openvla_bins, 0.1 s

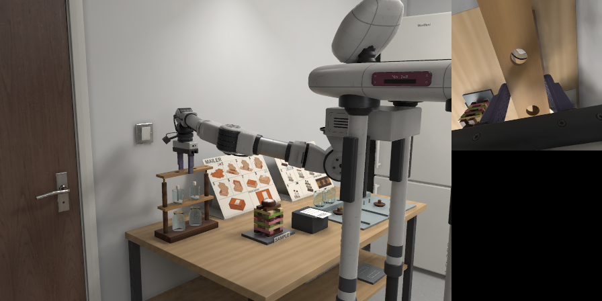R -166 80 1724, 1 99 17, -70 -11 71, 53. Base. Camera 1419, -1 -99 -17

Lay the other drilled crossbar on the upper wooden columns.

128 131 128 128 128 128 100 128 128 128
